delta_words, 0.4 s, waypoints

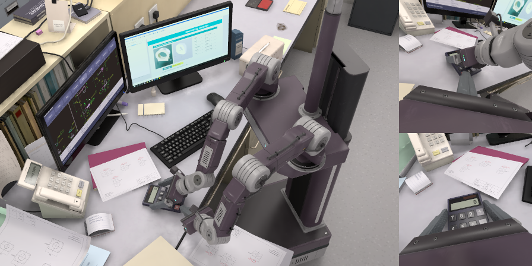R -202 1505 1011, -72 67 19, 25 0 97, 99. L -91 1449 910, -47 53 71, 83 0 55, 0. Camera 1522, -2 75 67, 100 2 0

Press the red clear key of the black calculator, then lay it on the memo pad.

R up 38 tipaway 0 close 7 L right 34 up 51 near 51 ccw 1
